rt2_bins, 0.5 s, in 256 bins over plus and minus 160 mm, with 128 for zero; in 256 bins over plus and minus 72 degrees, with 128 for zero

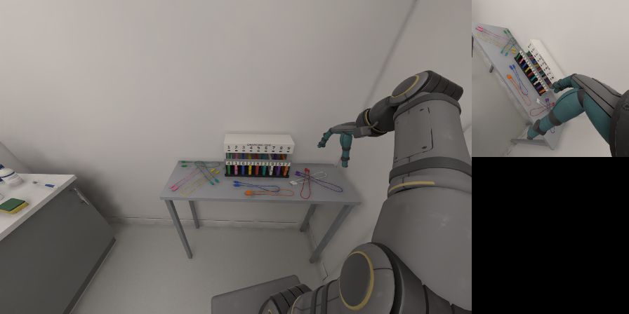R 334 -214 1299, 0 0 -100, 100 0 0, 81, tips 13 -10 103, 18 89 104, 3 90 105. Base. Camera 23 139 1560, 79 -17 -59, -21 -98 0

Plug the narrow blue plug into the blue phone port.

0 128 129 128 128 128 128 0 128 128 128 128 128 128 128 128 128 164 240 117
